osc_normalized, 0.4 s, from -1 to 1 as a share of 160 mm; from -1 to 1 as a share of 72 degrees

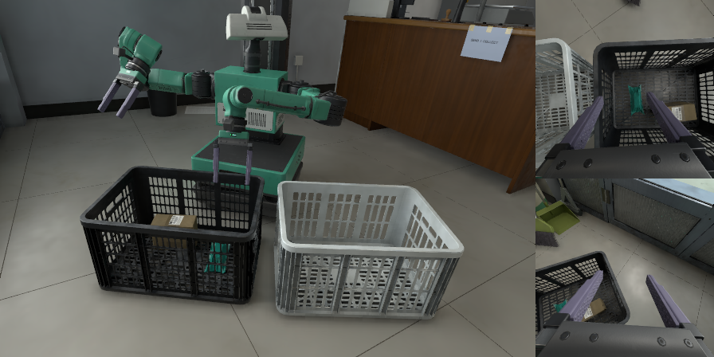R 480 -298 490, 68 -21 -70, -29 -96 0, 80. L 501 97 345, 37 8 -93, 25 -97 1, 80. Camera 1254 403 790, -85 -22 -47, -28 96 5

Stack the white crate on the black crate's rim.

[-0.018, 0.321, -0.102, 0.001, -0.001, 0.037, -1.00, -0.017, 0.582, 0.097, 0.007, -0.024, 0.002, -1.00]
